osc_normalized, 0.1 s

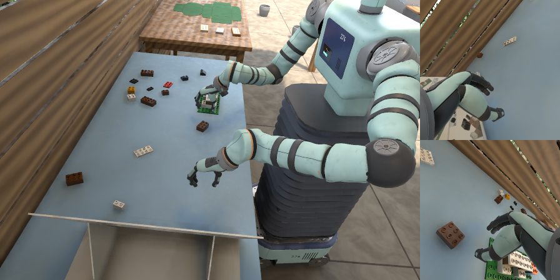R 480 -128 804, -2 5 -100, 88 -48 -4, 47, tips 13 11 105, 17 69 105, 4 71 105. L 511 300 831, 0 0 -100, -99 17 0, 41, tips 12 -12 104, 18 -66 105, 3 -66 106. Base. Camera 590 831 1448, -11 -75 -65, -99 8 9

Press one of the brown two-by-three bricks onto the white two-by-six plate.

[0.018, 0.086, -0.025, -0.020, -0.005, -0.042, -0.13, 0.000, -0.010, 0.000, 0.000, 0.000, 0.000, 0.000, 0.000, 0.000, 0.000, 0.000, 0.000, 0.000, 0.000, 0.000, -0.02, 0.000, 0.000, 0.000, 0.000, 0.000, 0.000, 0.000, 0.000, 0.000, 0.000, 0.000, 0.000]
